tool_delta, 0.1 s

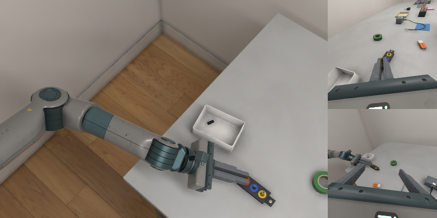R 336 908 63, -10 45 89, 94 34 -7, 128. L 168 1105 342, 84 53 -10, -11 0 -99, 8. Camera 1147, -4 89 45, 100 5 0

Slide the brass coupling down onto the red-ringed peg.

R500500500500500500500 L495500503500500500492
